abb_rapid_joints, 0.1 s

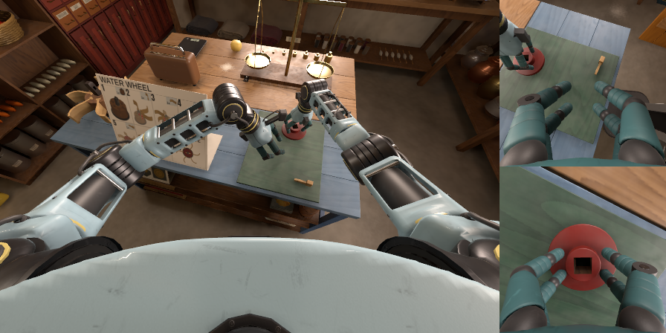R joints 55 12 -41 40 38 -76 95, 637 -209 37, 15 3 -99, 17 -99 0, 51, tips 18 -33 131, 19 34 131, -19 34 131, -19 -34 131. L joints 52 21 -62 106 -114 75 -105, 421 -81 190, 5 -57 -82, -100 -8 0, 31, tips 19 24 131, 19 -24 131, -19 -23 131, -19 24 131. Torso joints 692. Base. Camera 118 0 633, 46 0 -89, 0 -100 0
T_ROB_R: MoveAbsJ [55.0,11.8,-40.5,40.0,37.8,-76.4,95.1], vmax, fine, tool0;
T_ROB_R: g_MoveTo 51.3;
T_ROB_R: Set_thumb [18.2,-33.5,130.6];
T_ROB_R: Set_index [18.6,34.1,130.6];
T_ROB_R: Set_middle [-18.6,34.0,130.9];
T_ROB_R: Set_ring [-18.6,-33.7,131.0];
T_ROB_L: MoveAbsJ [51.9,21.4,-62.0,106.0,-113.6,75.0,-104.7], vmax, fine, tool0;
T_ROB_L: g_MoveTo 31.4;
T_ROB_L: Set_thumb [18.8,23.8,131.4];
T_ROB_L: Set_index [18.6,-23.7,131.2];
T_ROB_L: Set_middle [-18.6,-23.5,131.0];
T_ROB_L: Set_ring [-18.6,23.5,130.9];
Set_torso [692.5];
Set_base [0.0,0.0,0.0];

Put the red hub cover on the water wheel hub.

T_ROB_R: MoveAbsJ [55.0,11.7,-40.5,39.8,37.8,-76.2,95.0], vmax, fine, tool0;
T_ROB_R: g_MoveTo 41.5;
T_ROB_R: Set_thumb [18.2,-28.5,130.6];
T_ROB_R: Set_index [18.6,29.1,130.6];
T_ROB_R: Set_middle [-18.6,29.0,130.9];
T_ROB_R: Set_ring [-18.6,-28.7,131.0];
T_ROB_L: MoveAbsJ [51.9,21.3,-62.0,105.9,-113.5,75.0,-104.7], vmax, fine, tool0;
T_ROB_L: g_MoveTo 31.0;
T_ROB_L: Set_thumb [18.8,23.9,131.4];
T_ROB_L: Set_index [18.6,-23.8,131.2];
T_ROB_L: Set_middle [-18.6,-23.6,131.0];
T_ROB_L: Set_ring [-18.6,23.6,130.9];
